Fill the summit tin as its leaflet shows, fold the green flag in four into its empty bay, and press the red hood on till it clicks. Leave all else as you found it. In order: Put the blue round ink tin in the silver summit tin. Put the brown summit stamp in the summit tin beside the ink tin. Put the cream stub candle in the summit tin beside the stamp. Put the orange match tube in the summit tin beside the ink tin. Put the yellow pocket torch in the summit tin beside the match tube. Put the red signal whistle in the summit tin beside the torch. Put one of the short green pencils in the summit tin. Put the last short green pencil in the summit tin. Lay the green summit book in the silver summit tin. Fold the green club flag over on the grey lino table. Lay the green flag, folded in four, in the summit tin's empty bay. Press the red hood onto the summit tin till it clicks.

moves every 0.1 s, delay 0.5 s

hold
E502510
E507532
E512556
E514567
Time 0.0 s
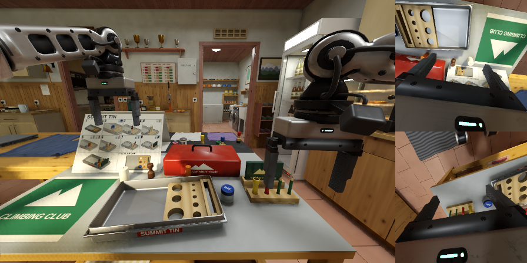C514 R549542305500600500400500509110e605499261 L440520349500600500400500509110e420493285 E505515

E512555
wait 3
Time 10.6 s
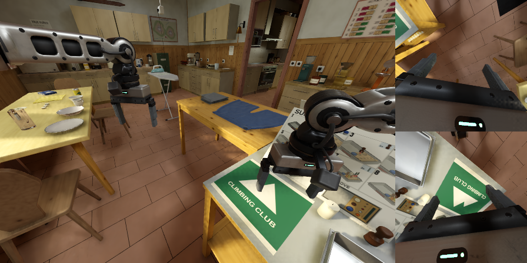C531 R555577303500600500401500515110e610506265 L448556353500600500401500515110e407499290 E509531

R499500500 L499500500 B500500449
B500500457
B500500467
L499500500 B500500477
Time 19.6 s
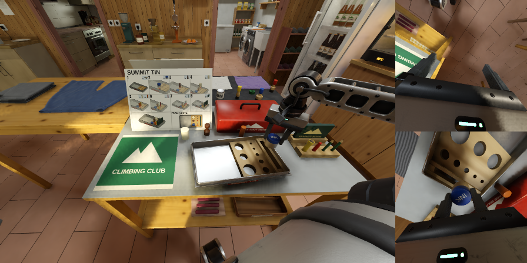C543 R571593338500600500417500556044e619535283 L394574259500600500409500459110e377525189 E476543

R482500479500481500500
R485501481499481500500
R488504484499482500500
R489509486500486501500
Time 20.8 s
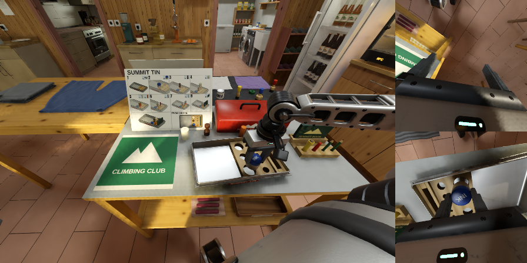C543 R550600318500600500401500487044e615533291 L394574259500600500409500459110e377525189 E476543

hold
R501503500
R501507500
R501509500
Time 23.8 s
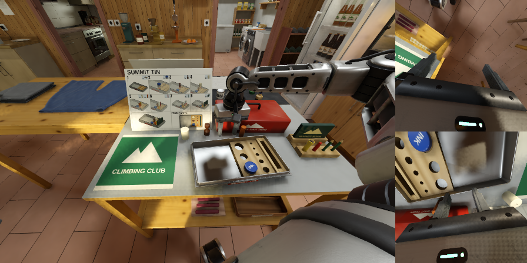C543 R528593349500600500401500487050e593526316 L394574259500600500409500459110e377525189 E476543

R493521511
R499516504
hold
hold
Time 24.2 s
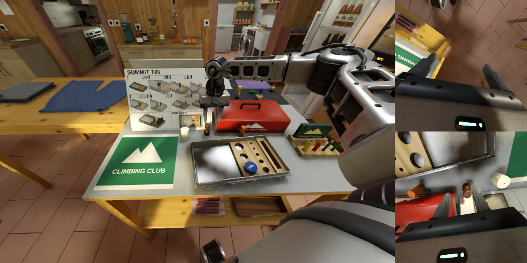C543 R514591367500600499401500487050e575526325 L394574259500600500409500459110e377525189 E476543

hold
R500509500e499501500
R500518500e497505501
R500521500e497507501
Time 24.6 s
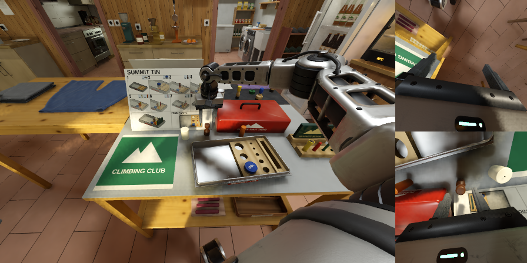C543 R511598372500600500401500487050e567529328 L394574259500600500409500459110e377525189 E476543

R501518500
R500511500
R500504500
hold
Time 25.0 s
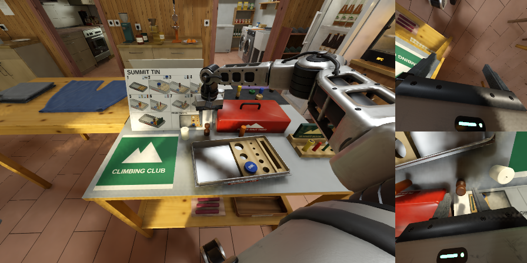C543 R512600372500600500401500487050e567529328 L394574259500600500409500459110e377525189 E476543

R500499500500500500460
R500499500500500500460
R500500500500500500460
R500500500500500500475
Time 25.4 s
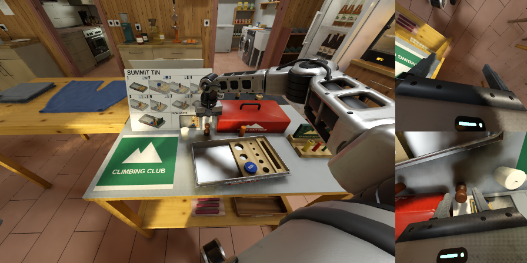C543 R512607372500600500401500487050e566532328 L394574259500600500409500459110e377525189 E476543

hold
hold
hold
hold
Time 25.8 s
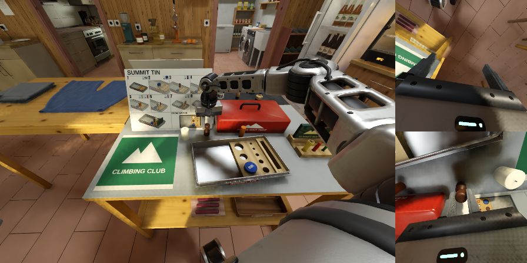C543 R512607372500600500401500487025e566532328 L394574259500600500409500459110e377525189 E476543

hold
R501489499
R502477498
R507469492
R513469485
R522476476
R529485469
R533493464
R534496463
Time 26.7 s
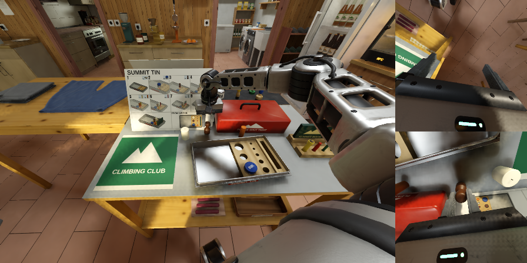C543 R512602372500600500401500487025e567530328 L394574259500600500409500459110e377525189 E476543

R534498462
R533498462
R533498463
R531500466
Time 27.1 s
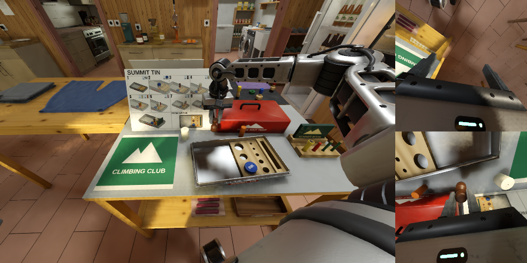C543 R521592362500600501401500487025e581526323 L394574259500600500409500459110e377525189 E476543

R526507472
R519514479
R511520488
R504520495
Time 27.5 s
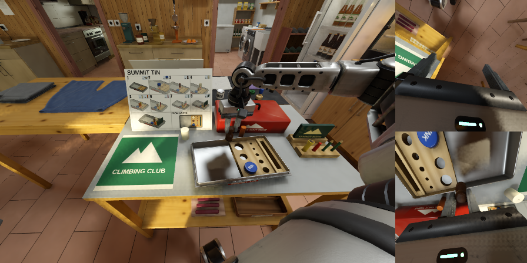C543 R535590346500600501401500487025e598527312 L394574259500600500409500459110e377525189 E476543

R501513498
hold
R500500500
hold
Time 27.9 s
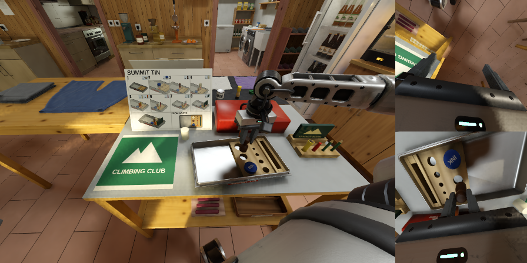C543 R546593334500600500401500487025e609530300 L394574259500600500409500459110e377525189 E476543

hold
R500504500
R501507500
R501509500
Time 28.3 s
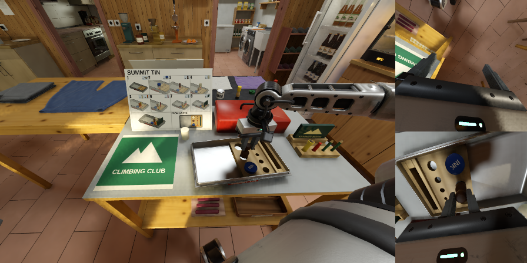C543 R547598332500600500401500487025e610531299 L394574259500600500409500459110e377525189 E476543

R500510500
R500513500
R500513500
R500508500
hold
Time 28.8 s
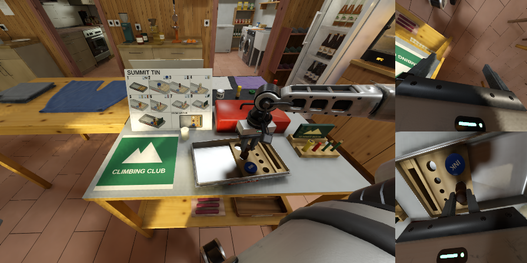C543 R547600333500600500401500487025e610532299 L394574259500600500409500459110e377525189 E476543

hold
R500500500500500500510
hold
hold
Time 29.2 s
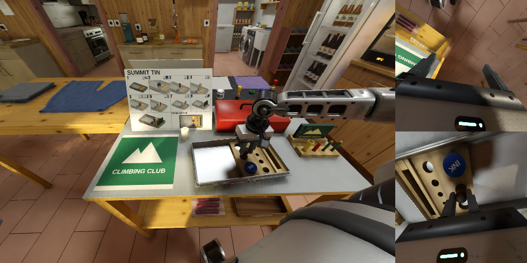C543 R548605333500600500401500487025e609532300 L394574259500600500409500459110e377525189 E476543

hold
R500498500
R500488500
R498477501
R491470505e496491505 Le500501500
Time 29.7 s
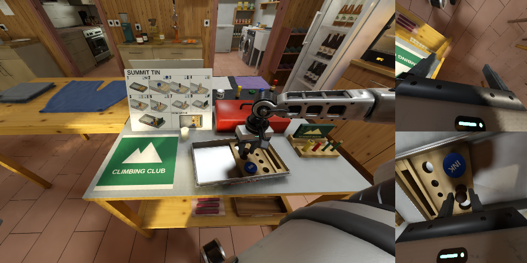C543 R548606333500600500401500487035e609533300 L394574259500600500409500459110e377525189 E476543

R481469510500500500527e488488515
R468479517
R458491522
R454498525
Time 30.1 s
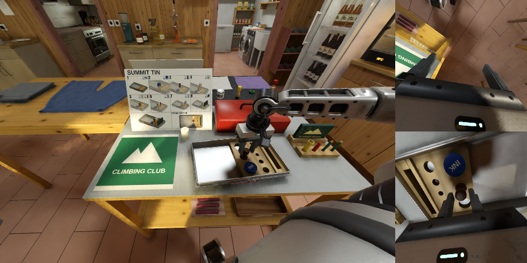C543 R547602333500600500401500487035e610532300 L394574259500600500409500459110e377525189 E476543

R454500525
R453500524
R453500524e453495525
R454499525e452495521
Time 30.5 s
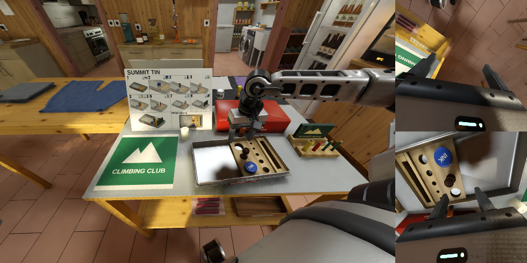C543 R537592338500600500401500487062e604528306 L394574259500600500409500459110e377526189 E476543

R454499525
R454500525
R455501524
R460504522
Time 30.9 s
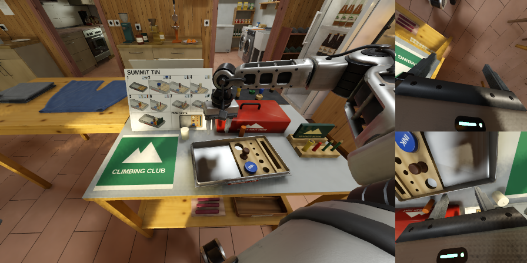C543 R517591348500600500401500487062e586525321 L394574259500600500409500459110e377526189 E476543

R467510518
R479517512
R491520506
R499514502
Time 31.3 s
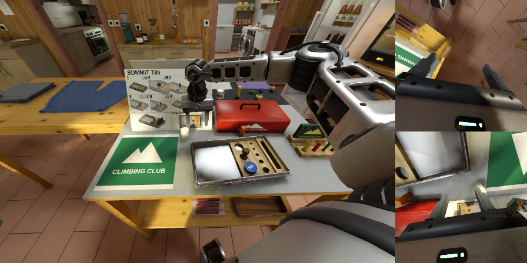C543 R497591359500600500401500487062e564525328 L394574259500600500409500459110e377526189 E476543

hold
hold
hold
R500511500
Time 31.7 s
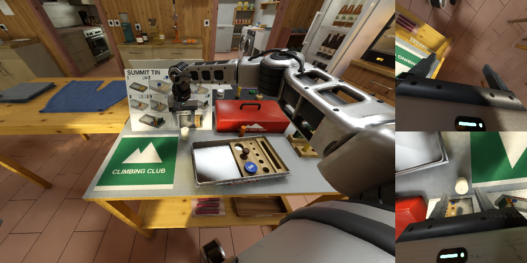C543 R485597365500600500401500487062e547529330 L394574259500600500409500459110e377526189 E476543

R500522500
R500527500
R500523500
R500514500
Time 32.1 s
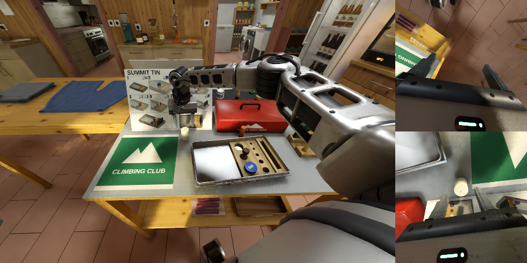C543 R485599366500600500401500487062e546530330 L394574259500600500409500459110e377526189 E476543

hold
hold
R500500500500500500460
R500500500500500500460
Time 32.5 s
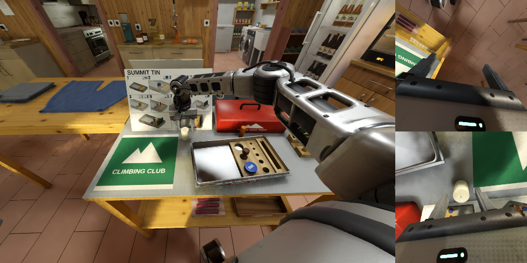C543 R485608366500600500401500487062e545534330 L394574259500600500409500459110e377526189 E476543

R500500500500500500460
R500500500500500500490
R500500500500500500490
R500500500500500500490
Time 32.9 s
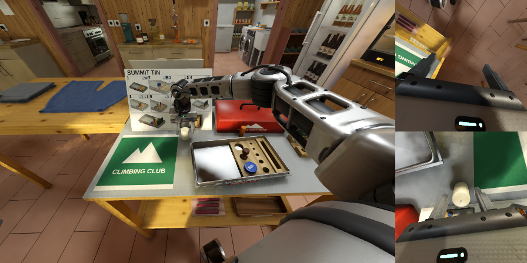C543 R485610366500600500401500487062e545536330 L394574259500600500409500459110e377526189 E476543

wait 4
R501487499
R505473498
R514465496
R525468492e531479499
R539478488e544483496
R549489484e552489492
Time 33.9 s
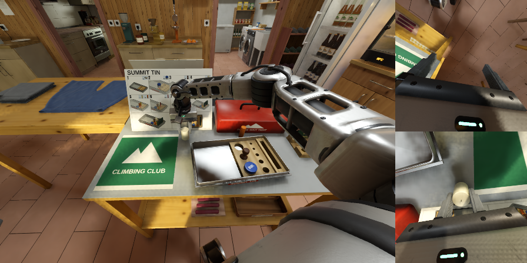C543 R485610366500600500401500487036e545536330 L394574259500600500409500459110e377526189 E476543

R554495482
R554497482
R554498482
R554498483
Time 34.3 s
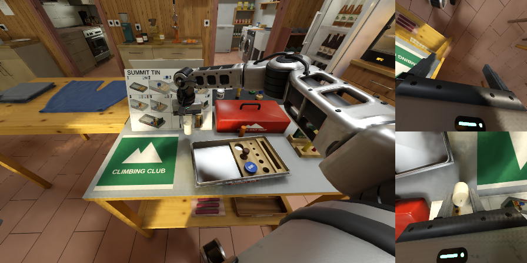C543 R491597364500600500401500487036e553529330 L394574259500600500409500459110e377526189 E476543

R554497483
R552499483
R544505486
R533512489
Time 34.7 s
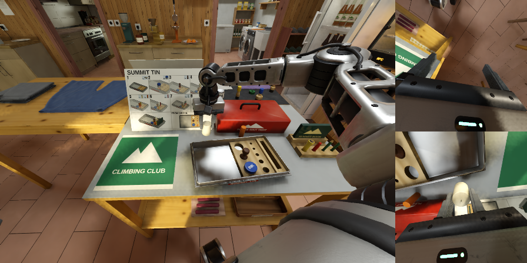C543 R513594357500600500401500487036e576526325 L394574259500600500409500459110e377526189 E476543

R520519494
R509522497
R503515499
hold
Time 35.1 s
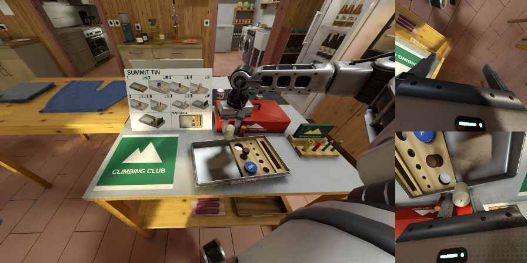C543 R536593349500600500401500487036e597527313 L394574259500600500409500459110e377526189 E476543

hold
hold
hold
R500503500
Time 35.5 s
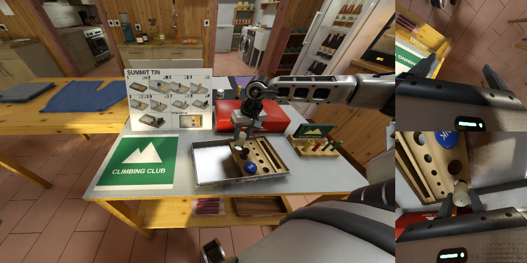C543 R545600346500600500401500487036e604530307 L394574259500600500409500459110e377526189 E476543

R501507500
R501509500
R500510500
R500512500
R500513500
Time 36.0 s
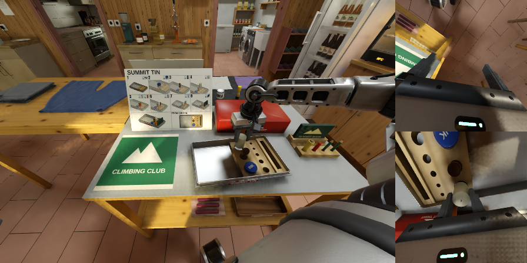C543 R546602346500600500401500487036e604530307 L394574259500600500409500459110e377526189 E476543

R500508500
hold
R500500500
hold
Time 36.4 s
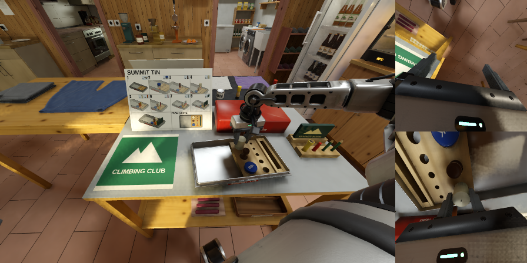C543 R546606346500600500401500487036e604531307 L394574259500600500409500459110e377526189 E476543

R500500500500500500510
hold
hold
hold
R500498500
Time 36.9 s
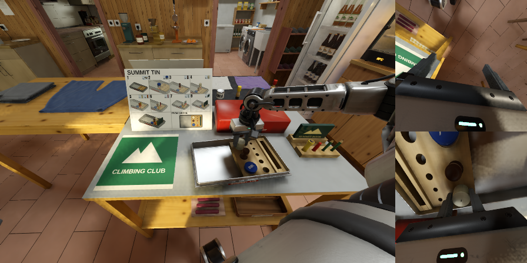C543 R546609346500600500401500487036e603532308 L394574259500600500409500459110e377526189 E476543

R500489500
R500478501
R502469506e502491497
R505465514e500489499
R510473528
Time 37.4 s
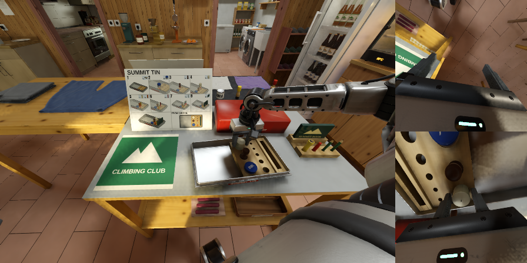C543 R546609346500600500401500487046e603532308 L394574259500600500409500459110e377526189 E476543

R514484539
R515495541
R513503536
R509512523
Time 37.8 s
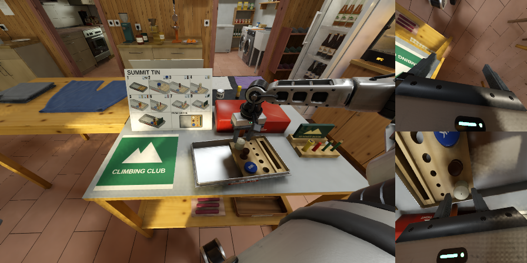C543 R546601347500600500401500487046e604530307 L394574259500600500409500459110e377526189 E476543

R504517511
R502513503
hold
hold
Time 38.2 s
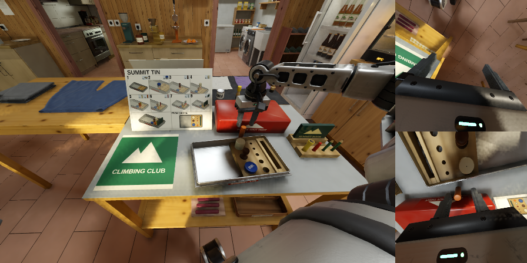C543 R551592361500600500401500487046e601528310 L394574259500600500409500459110e377526189 E476543

hold
hold
R500509500
R500518500
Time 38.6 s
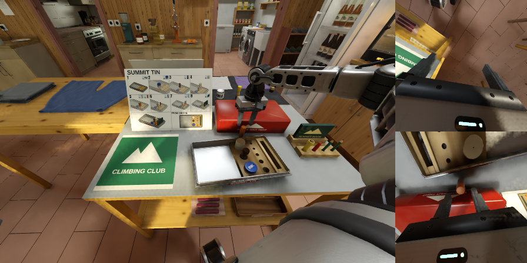C543 R554598368500600500401500487046e598529312 L394574259500600500409500459110e377526189 E476543

R501522499
R501518499
R500511499
R500504500
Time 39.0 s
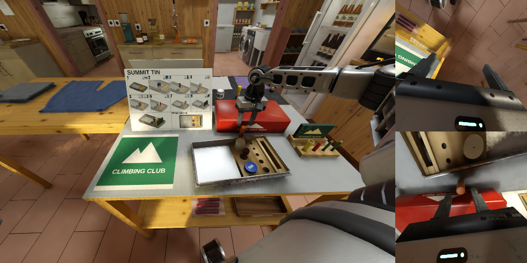C543 R554598368500600500401500487046e598529312 L394574259500600500409500459110e377526189 E476543

hold
R500500500500500500460
R500500500500500500460
R500500500500500500471
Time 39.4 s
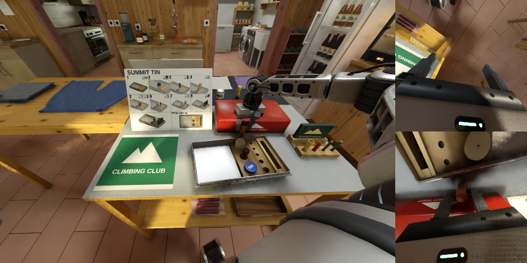C543 R554606367500600500401500487046e597531313 L394574259500600500409500459110e377526189 E476543

hold
hold
hold
R500488499
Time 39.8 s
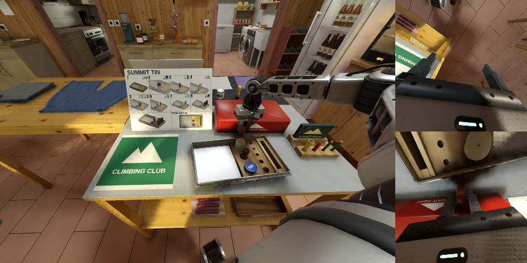C543 R554607367500600500401500487022e597531313 L394574259500600500409500459110e377526189 E476543

R500476498
R501467492
R503465484
R506470473
R508479463
R510489455
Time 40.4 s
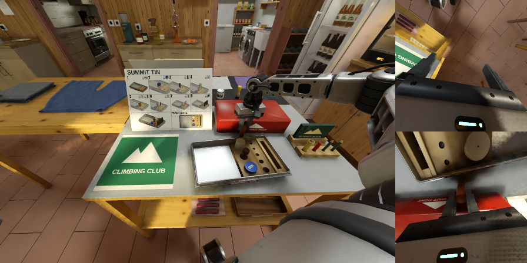C543 R554604367500600500401500487022e598531313 L394574259500600500409500459110e377526189 E476543

R511496451
R511500449
R510501449
R510502451
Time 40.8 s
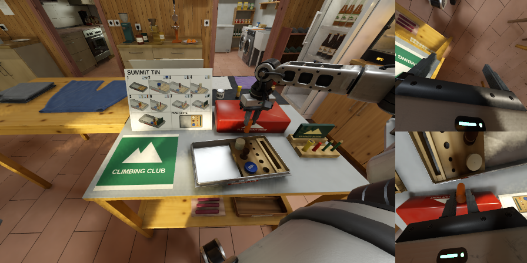C543 R556590358500600501401500487022e604529307 L394574259500600500409500459110e377526189 E476543

R509504454e514513462
R508511464
R505518475
R503522485
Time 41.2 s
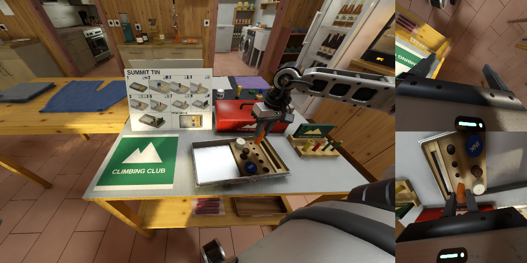C543 R560588338500600501401500487022e614531293 L394574259500600500409500459110e377526189 E476543

R501521493
R500513498
R500505500
hold
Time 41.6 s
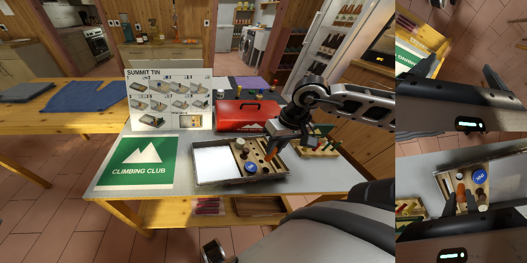C543 R564591321500600501401500487022e621536277 L394574259500600500409500459110e377526189 E476543

hold
hold
R500503500
R501507500
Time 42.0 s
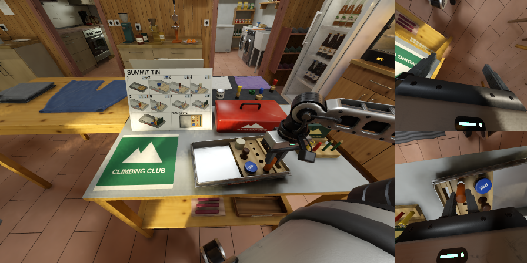C543 R565599317500600500401500487022e622536274 L394574259500600500409500459110e377526189 E476543

R501510499
R500511499
R500512500
R500512501
R500508500
R500503500
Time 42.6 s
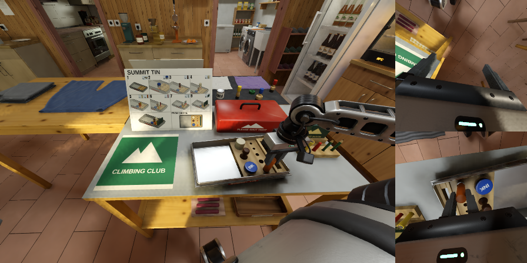C543 R565601318500600500401500487022e622536274 L394574259500600500409500459110e377526189 E476543

hold
hold
R500500500500500500510
hold
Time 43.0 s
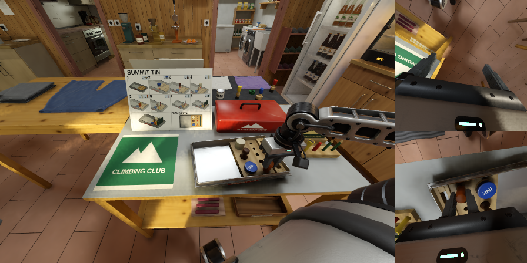C543 R565606317500600500401500487022e621536275 L394574259500600500409500459110e377526189 E476543

hold
hold
R500494500
R500483500
R504472502e502506491
